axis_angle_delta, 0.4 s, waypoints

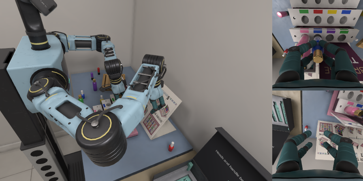R 452 -271 309, 15 3 -99, -20 98 0, 30, tips 19 -23 131, 19 23 131, -19 23 131, -19 -23 131. L 367 -80 210, 19 0 -98, 0 100 0, 4, tips 19 10 129, 19 -10 129, -19 -9 129, -19 10 129. Base. Camera 169 -678 767, 34 71 -61, 92 -38 7

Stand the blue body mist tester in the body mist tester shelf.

right position: 0.0 0.0 0.0; rotation: -0.31 0.69 -0.66 0.5; gripper: 3.1; thumb: 0.0 0.0 0.0; index: 0.0 0.0 0.0; middle: 0.0 0.0 0.0; ring: 0.0 0.0 0.0
left position: -0.5 0.0 -0.9; rotation: -0.86 0.51 -0.09 0.4; gripper: 0.0; thumb: -0.1 -0.6 -0.3; index: 0.0 1.1 -0.5; middle: 0.0 1.1 -0.5; ring: 0.0 -1.1 -0.5
base: 0.0 0.0 0.0
